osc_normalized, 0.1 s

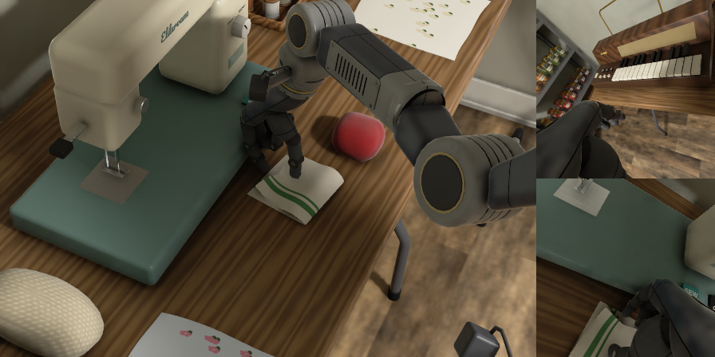R 273 -710 792, -13 36 -92, 51 -77 -38, 26, tips 15 17 124, 15 73 125, 6 44 74, -10 40 66, -21 39 59. L 419 -81 984, 0 0 -100, -100 0 0, 96, tips 15 12 123, 21 -106 124, 4 -106 125, -13 -107 122, -28 -104 102. Camera 606 113 1680, -25 -65 -72, -94 33 3

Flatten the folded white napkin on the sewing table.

[0.003, -0.004, 0.008, -0.027, -0.017, 0.001, 0.40, 0.000, 0.000, 0.000, 0.000, 0.000, 0.000, 0.000, 0.000, 0.000, 0.000, 0.000, 0.000, 0.000, 0.000, 0.000, 0.000, 0.000, 0.000, 0.000, 0.000, 0.000, -1.00, 0.000, 0.000, 0.000, 0.000, 0.000, 0.000, 0.000, 0.000, 0.000, 0.000, 0.000, 0.000, 0.000, 0.000, 0.000]
